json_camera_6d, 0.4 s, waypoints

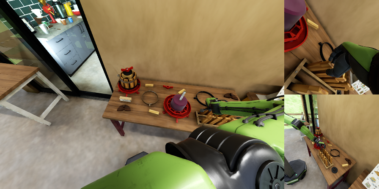R 537 104 761, 43 57 70, 18 -82 55, 28, tips 15 25 125, 24 68 125, 6 68 125, -10 40 66. Base. Head -23 53. Camera 819, 0 -61 -80
{"arm": {"position": [0.537, 0.104, 0.761], "rotation": [-0.886, 0.110, 0.451, 0.177, -0.818, 0.548], "gripper": 0.028, "thumb": [0.015, 0.025, 0.125], "index": [0.024, 0.068, 0.125], "middle": [0.006, 0.068, 0.125], "ring": [-0.010, 0.040, 0.066]}, "base": [0.000, 0.000, 0.000], "head": [-0.400, 0.919]}

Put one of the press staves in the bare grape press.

{"arm": {"position": [0.536, 0.110, 0.771], "rotation": [-0.888, 0.112, 0.446, 0.167, -0.824, 0.541], "gripper": 0.028, "thumb": [0.015, 0.026, 0.125], "index": [0.024, 0.068, 0.125], "middle": [0.006, 0.067, 0.125], "ring": [-0.010, 0.040, 0.067]}, "base": [0.000, 0.000, 0.000], "head": [-0.399, 0.920]}
